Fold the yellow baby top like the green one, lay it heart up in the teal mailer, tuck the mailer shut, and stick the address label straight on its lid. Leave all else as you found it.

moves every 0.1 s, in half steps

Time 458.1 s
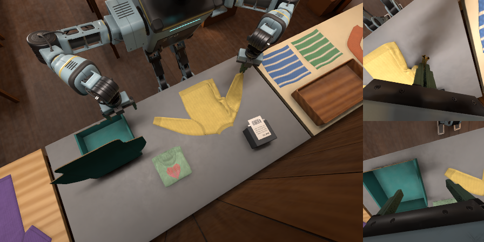C571 R438691326501600500588499548110e376640372 L588701392500600500597500476004e632654455

L535532528500506500500
L534534526500506500500e511510544
L532536523500506500500
L531538521500506500500
L527538520
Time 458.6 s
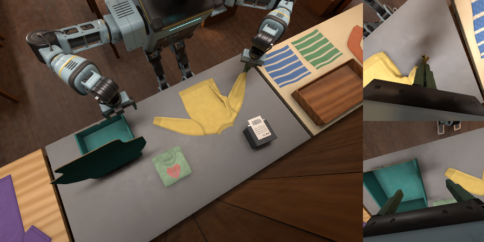C571 R438691326501600500588499548110e376639372 L597710399500600500596500471004e635658466

L524534516500504500500
L523530514500504500500
L520526511500504500500
L511516506
hold
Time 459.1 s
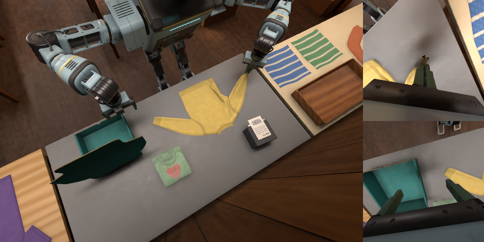C571 R438691326501600500588499548110e376639373 L603718402500600500595500468004e636661472

hold
hold
R515502511500500500497
R528504522 L500500500
R539504528500500500496 L503502499
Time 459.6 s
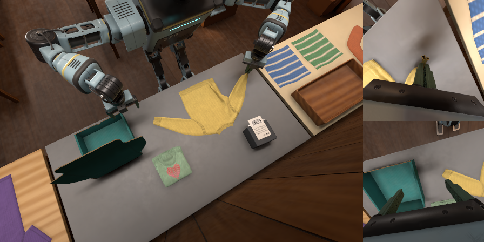C571 R442692329500600500588500548103e377637372 L603718402500600500595500468004e636661472

R543506529500500500491
R546508532 L503502499
R549508535501498498495
R553508537 L502502501
R556508540500498500494 L502502501
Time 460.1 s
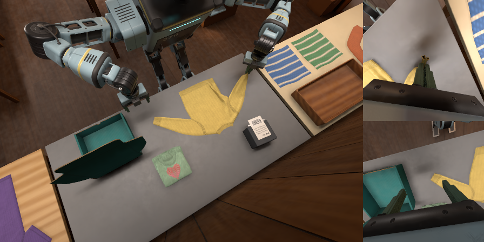C571 R455694338500600500588500548087e384627368 L603718402500600500595500468004e636661472

R560510541 L503502499
R562512542503500499494 L503502499
R563514544 L503504499
R565514545501500498494 L503502499
R569514546 L504502499
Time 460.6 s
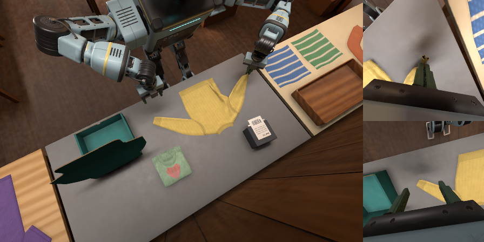C571 R472697350500600500588500548075e400615362 L604719402500600500595500468004e636662472

R571516547501498498493e578474473 L504502499
R571518547e573498465
R573518547500500500493e570520454 L503502499
R573518547500500500500e573532451 L503502499
R573518547501500498494e575540453 L503504499
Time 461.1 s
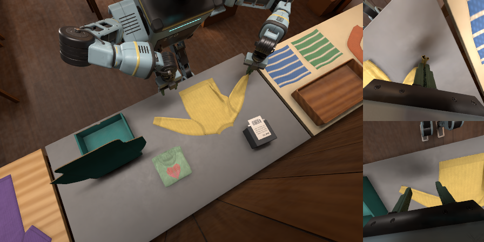C571 R492702362499600500587501549055e421615352 L605720402500600500595500468004e636662472

R575518546e578546456 L503504499
R573518545501500498495e580550461 L503502499
R558514536e563546470
R539508523e538550475 L502500501
R530508518e525580468
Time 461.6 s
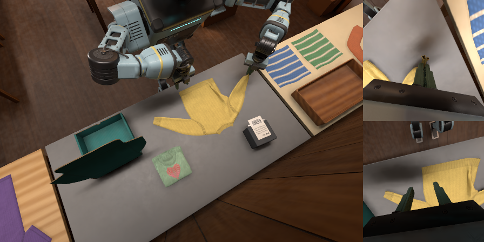C571 R507706372499600500587501549050e439627343 L605720402500600500595500468004e636662472

R528508516e521618463 L500502500
R523506512501500498500e516642470 L501502498500502500500e500500500
R511502504501502498500e508632482 Le500496500
R503502499e504578495
Re501528498
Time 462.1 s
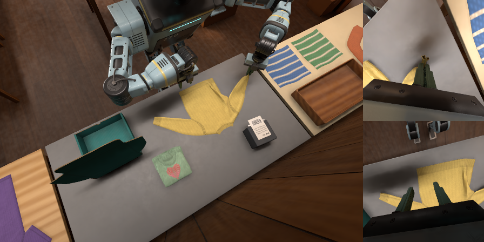C571 R511707373500600500587500548050e443656336 L605720401500600500595500467004e636661472

hold
L501502503
hold
hold
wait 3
R497500497
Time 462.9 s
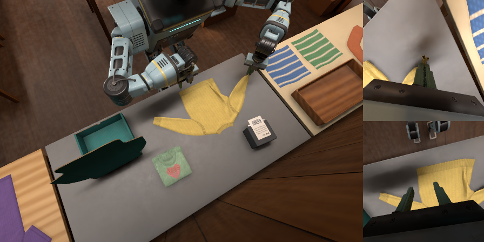C571 R511707374500600500587500549050e443657336 L606720402500600500595500467004e636662473

R494500492497502501500
R491498489497502503500e493484502
R490498486495502503500e491482501
R489498482494502504500e493478502
R484500480494504506500e491478501
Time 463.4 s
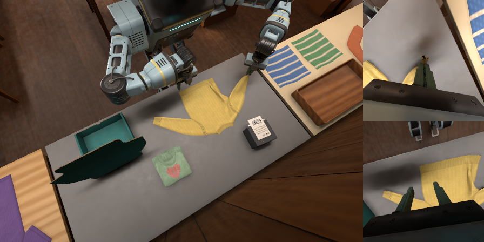C571 R508707370497600497588504547050e441654337 L605721402500600500595500467004e636661473

R481494475492504504500e484472503 L501498498
R477496473492504506500e482474503
R477492469490504505500e482470504
R473492466489506507500e480472504
R470490465489508507500e479468508
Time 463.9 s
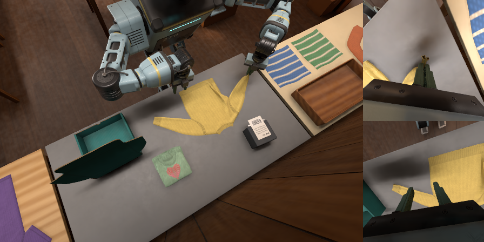C571 R502705363492599489590512543050e436646337 L606720402500600500595500467004e636661473

R466488463489508509500e476460509
R462486462489508509500e472464510
R459482459489510507500e468460515
R455482458489512507500e463458517
R453480459489512509500e465462518
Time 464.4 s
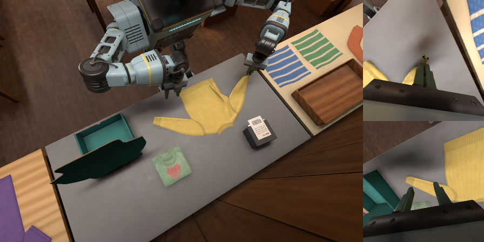C571 R492701352484597480592522533050e428636341 L606721401500600500595500467004e636662473

R451476458487514508500e462464519
R448476460487514506500e459462522
R444476460489516507500e456462525
R441474463492516506500e454466529
R437474467492518506500e449470532
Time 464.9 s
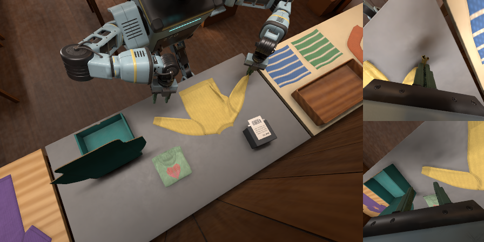C571 R477695342475593474594530517050e416626347 L606720402500600500595500467004e636662473

R438472471492518504500e449472534
R437474473493518502500e448476535
R436476477493518502500e448480537
R435478480496518501500e448488537
R437480487496520499500e447490539
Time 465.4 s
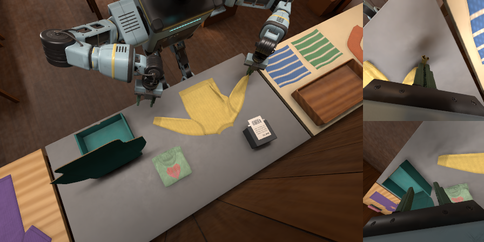C571 R460688335470592474595531499050e402621357 L606720402500600500595500467004e636662473

R440484491497520497500e449494540
R442488496499518496500e449502540
R446490499502516494500e449508540
R449494502503516492500e451514539
R454500506503516491500e452518537
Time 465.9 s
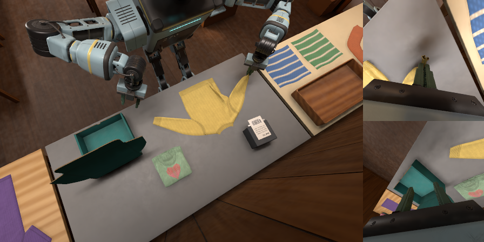C571 R444685335471593479595526484050e388622368 L606720401500600500595500467004e636662473

R459504510505514491500e455524534
R465508511506512489500e458530530
R473512512506510487500e461534529
R481514513507508485500e467536525
R489518515507506485500e470542520
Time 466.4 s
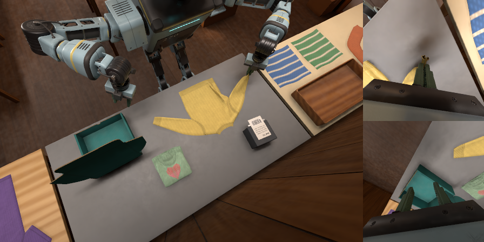C571 R436688338481597487596515475050e377631376 L606720402500600500595500467004e636662473

R497518516507502485500e474544515
R504518514509500484500e478548510
R510520514509498484500e484548505
R516520514509496484500e489546501
R522518516509494484500e492546497
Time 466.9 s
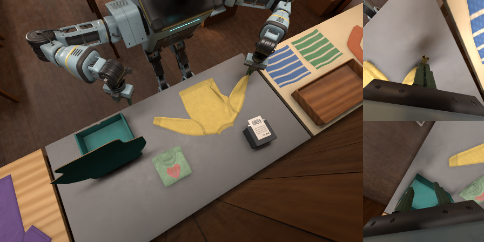C571 R438693342496600495597503477050e371644378 L606720401500600500595500467004e636662473

R528516516507492485500e496546492
R533514515507490485500e503544486
R535514514506488487500e506542481
R540510513506486487500
R541508516506484489500
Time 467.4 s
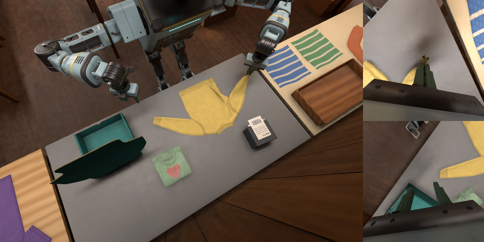C571 R447697346509600501599492487050e372655374 L606720402500600500595500467004e636662473

R542504514506484489500e517530474 Le501500498
R542504514505484491500e518524472
R542500514503482492500e520514471
R541500516502480494500e525514470
R539496515501482496500e523510470
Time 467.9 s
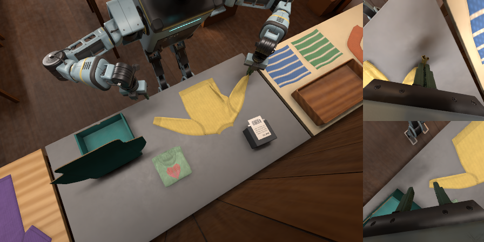C571 R458697349515599507599485503050e378662367 L606720401500600500595500467004e636662473

R537496515501482496500e529504470
R535494514499482497500e524502472
R533494515498482499500e528496472
R531494515498482499500e530496472
R528494511497482501500e525488475
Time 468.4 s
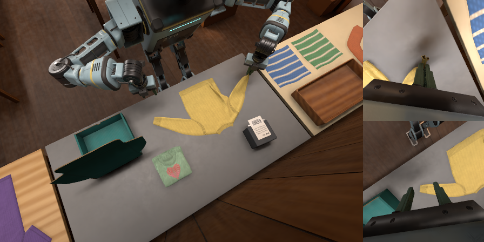C571 R467696353515598508597483520050e385662359 L606720401500600500595500467004e636662473

R523494512497484503500e525484477
R522492511497484503500e527486477
R518492510497484503500e523486480
R516494509497486503500e525482483
R514494509496488505500e520482484
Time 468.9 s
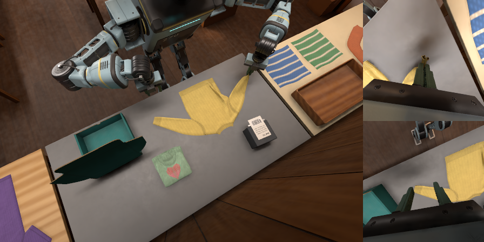C571 R473694356511599507593488534050e392658353 L606720401500600500595500467004e636662473

R513494506496488505500e520478485
R511494506496490505500e519478487
R507494504496492505500e514482490
R505494504496492505500e516482490
R505496504496492505500
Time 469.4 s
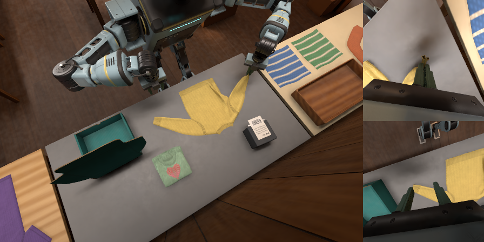C571 R475692357505600504590494543050e397652350 L606720402500600500595500467004e636662473

R506496502496492505500e513482494 Le500498500
R504496501497494503500
R502496501497496503500
R501496503497496503500e507484498
R502496501497496503500
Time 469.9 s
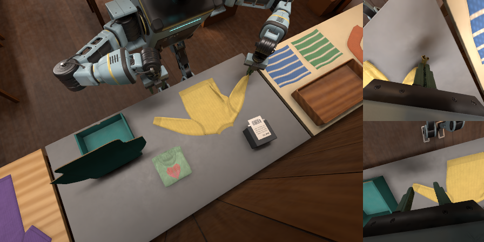C571 R476691358501600501588499547050e400648349 L606720401500600500595500467004e636662473

R502498501
R500500500499498502500
R500500500
hold
hold
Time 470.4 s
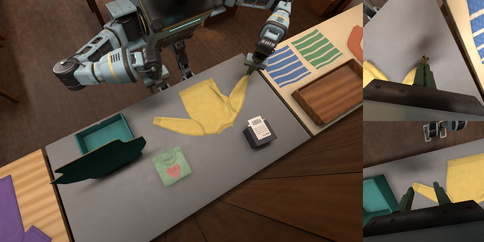C571 R476691358500600500587500549050e401647348 L606720401500600500595500467004e636662473

R518502510
R534506518500500500497
R547510524e548486476
R553510526
R558512530501500498500
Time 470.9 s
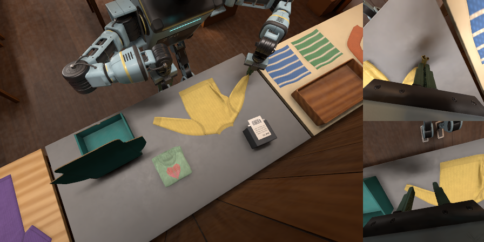C571 R487693363499600500587501549047e411645344 L606720401500600500595500467004e636662473

R561516531501500498495
R565518532
R568520535
R572522537
R572524538503500499495e591498492
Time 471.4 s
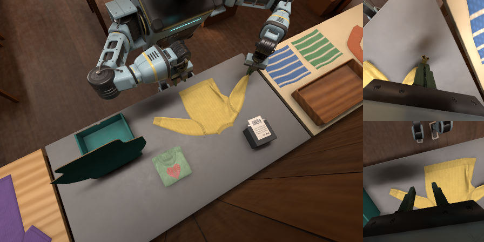C571 R505698372500600500587500549037e434645338 L606720401500600500595500467004e636662472

R573526539
R573528539
R575532540
R575532540500500500495
R575532540
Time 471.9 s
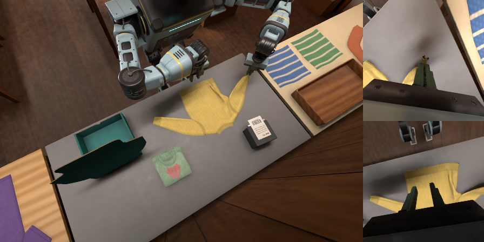C571 R525707383499600500587501549032e459647339 L606720401500600500595500467004e636661472

R575534542501500498497e585514522
R575536540
R573538539500500500497
R569540540
R562542535
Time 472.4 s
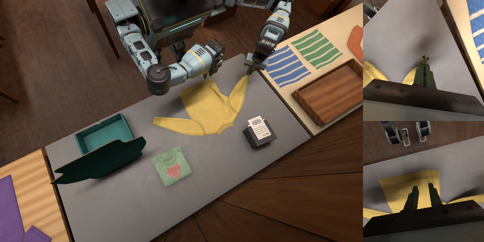C571 R545717393499600500587501549026e482653347 L606720401500600500595500467004e636662472

R550544527
R539544521
R530548516
R523550512501500498497e520524515
R518548508
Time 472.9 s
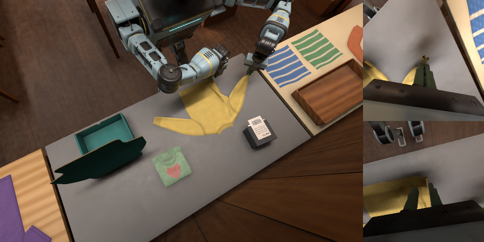C571 R554730398500600500587500549023e492661353 L606720401500600500595500467004e636661473

R513544506
R505528504
hold
hold
hold
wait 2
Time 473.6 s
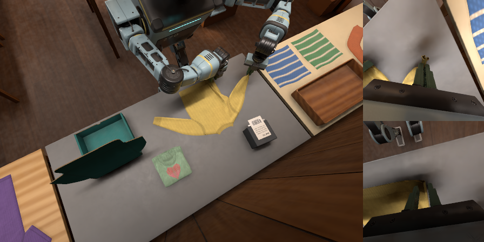C571 R555734398500600500587500549023e494664354 L606720401500600500595500467004e636661473

R499506497
R497518497
R495522496
R496516499
R498510499
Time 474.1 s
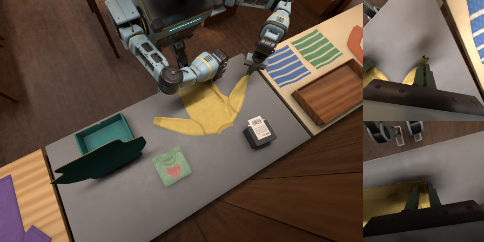C571 R555737398500600500587500549023e493666354 L606720402500600500595500467004e636661473

R498508499
hold
R498506499
R498506499500500500496
hold
R498506499500500500493
hold
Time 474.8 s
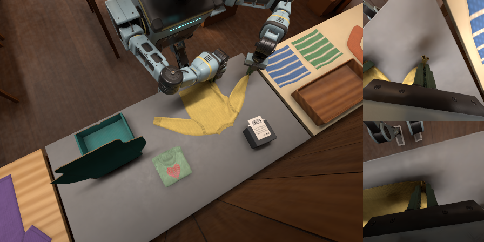C571 R554737398500600500587500549014e493666354 L605720401500600500595500467004e636661473

hold
R500504500
R500504500500500500495
hold
R501506503
hold
R500506500502500501497
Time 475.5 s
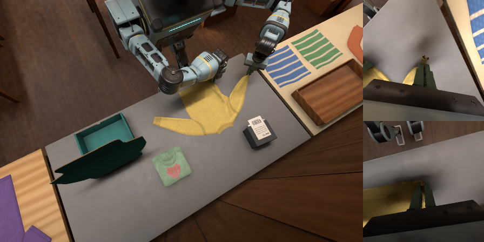C571 R554737398500600499587500549008e493666354 L605720402500600500595500467004e636661473

hold
R499504502500500500504
hold
R500506500500500500495
hold
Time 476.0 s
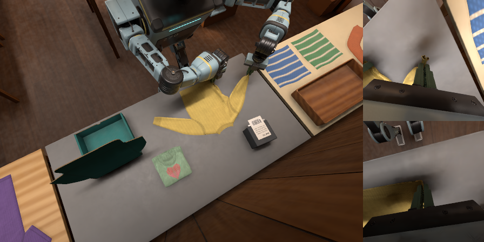C571 R554737398500600499587500549004e493666354 L606720402500600500595500467004e636661473

hold
hold
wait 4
R500504506
R500502513
R499500516502498501500 L503502499
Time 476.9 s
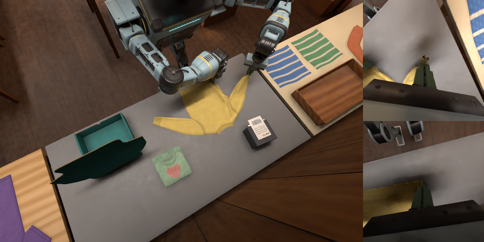C571 R554737399500600499587500549003e494666355 L606720401500600500595500467004e636661473

R497496514
R494492513 L503502499
R492490510 L503502499
R489488507 L503502499
R487486502 L503502499
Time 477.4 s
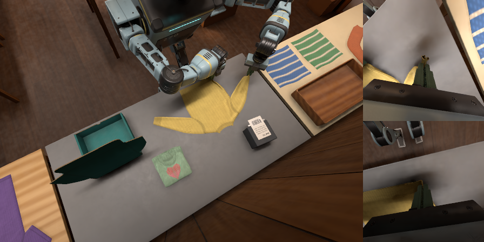C571 R552735401500600500587500549003e494665355 L606721401500600500595500467004e636662473

R486486497 L503502499
R485488493 L503502499
R484492491 L503502499
R483496488 L503502499
R483502488 L503502499
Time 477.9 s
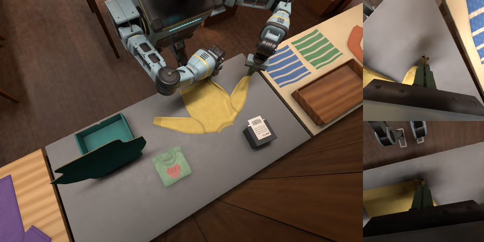C571 R548732399500600500587500549003e490664352 L607721401500600500595500467004e636662472

R482506490 L504502499
R484508491 L504502499
R486508491 L503502499
R488510492 L503502499
R489510494
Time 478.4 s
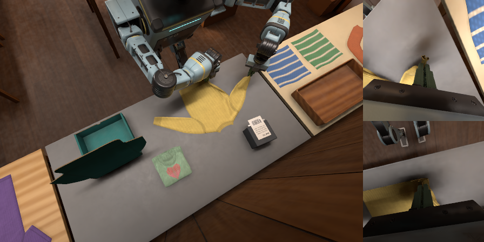C571 R544735397500600500587500549003e486665349 L608722401500600500595500467004e636662473

R492510497 L503500499
R494510498
L501500498
hold
hold
hold
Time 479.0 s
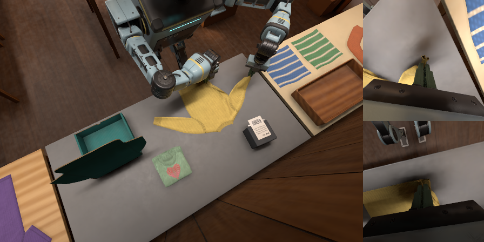C571 R543736396500600500587500549003e485666349 L608722400500600500595500467004e636662472

R499500497501500498510 L498500499500498500500
R497500497501500498507 L494498498
L492496497
R498500499500500500504 L492494497
R498500499 L492494497
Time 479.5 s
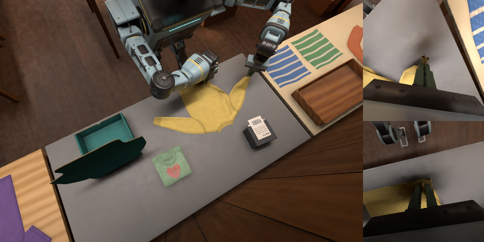C571 R543736396501600500587499549013e484666348 L607721400500600500595500468004e636662471

R496500499500500500503e500492500 L491494497
L488494498500498500500
R497500497500500500505 L488494498
R491494495 L489494496
R485486493 L489492496499500502500
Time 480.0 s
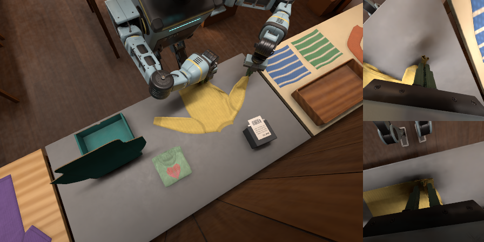C571 R541735395501600500587499549021e483664347 L604719399500600500595500469004e635661470

R483478488500498500500 L489492496499498502500
R482476485500496500504 L489492496500498500500
R480472483500496500500 L489492496
R481470481500496500500 L487492496
R479468480500492500500 L487492496500498500500
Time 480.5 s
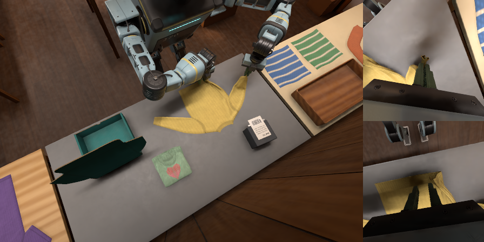C571 R536728391501600501585499552025e477660344 L600717398500600500596500471004e635661467

R476472477499490502500 L489492496
R473476474499490502500 L489492496
R473476472500488500503 L489492496
R474478470500486500500 L489492496500498500500
R473480468498486499500 L489494496
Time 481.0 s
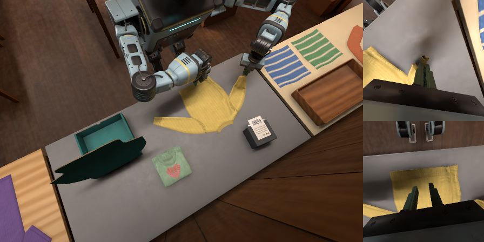C571 R529721384500600500579499561028e467656340 L597715397500600500596500473004e635660465

R472484470498488499500e458482488 L488494498
R472486470500488500500e461484491 L490494499
R474490470500488500500 L492494497
R476492471500490500503 L492496497500498500500
R479494474500492500500 L492496497
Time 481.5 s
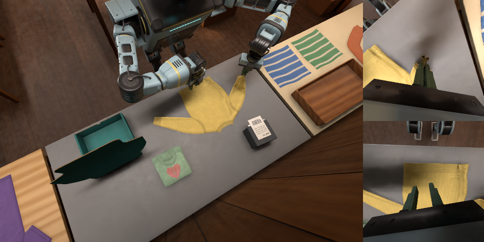C571 R522718376501600500572499569031e456653338 L595714396500600500596500474004e634660463

R484496480500494500500 L492496497
R491498489499496502500
hold
hold
R500500500
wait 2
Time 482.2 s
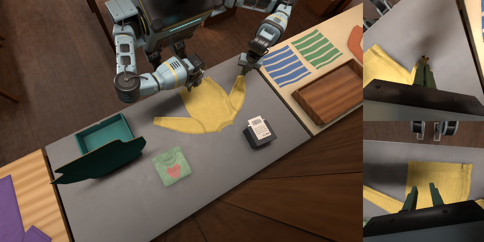C571 R520718374500600500570500571031e453652337 L594713396500600500596500474004e634660462

R492500491500496500500 L492492497500498500500
R482500484500494500500 L485484495
R475500479500492500500 L479480493500496500500
R472500476500492500500 L477480492
R471500473500490500500 L473480491499496502500e496484482
